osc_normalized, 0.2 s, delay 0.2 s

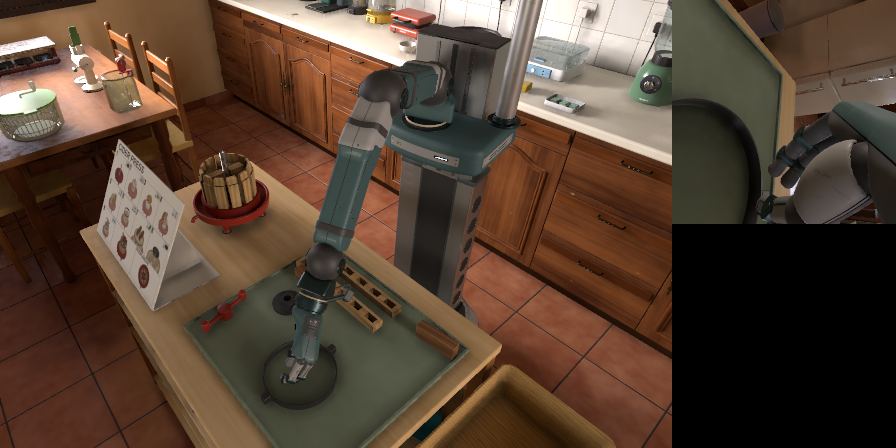R 777 135 895, 34 -34 -88, 72 70 0, 18, tips 15 30 124, 21 63 125, 4 63 125. Base. Camera 1126 567 1715, -59 -50 -63, -64 77 -2

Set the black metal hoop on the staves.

[0.098, 0.020, -0.032, 0.245, 0.120, -0.339, 0.62, 0.000, 0.000, 0.000, 0.000, 0.000, 0.000, 0.000, 0.000, 0.000, 0.000, 0.000, 0.000]
